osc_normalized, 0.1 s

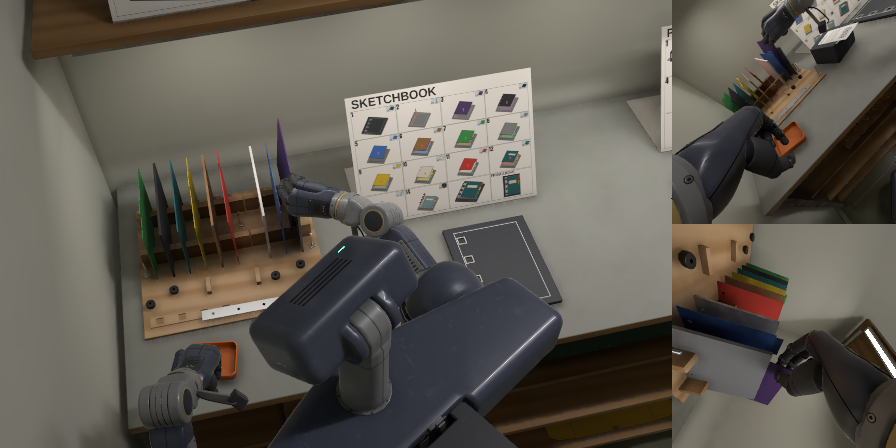R 605 -346 182, 89 -35 -31, 41 90 17, 0, tips 17 42 123, 23 54 124, 4 55 126, -10 40 66, -21 39 59. L 380 42 139, 8 -11 -99, -65 75 -14, 8, tips 15 -31 124, 15 -62 125, 6 -44 74, -10 -40 66, -22 -39 60. Base. Camera -309 316 1422, 48 -41 -77, -68 -73 -4

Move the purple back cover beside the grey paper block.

[0.000, 0.000, -0.003, 0.000, 0.000, 0.000, 1.00, -0.004, -0.035, 0.013, 0.003, 0.028, 0.009, 0.000, 0.016, 0.003, 0.000, 0.000, 0.000, 0.000, 0.000, 0.000, 0.000, 0.000, 0.000, 0.000, 0.000, 0.000, 0.84, 0.000, 0.000, 0.000, 0.000, 0.000, 0.000, 0.000, 0.000, 0.000, 0.000, 0.000, 0.000, 0.000, 0.000, 0.000, 0.000, 0.000, 0.000]
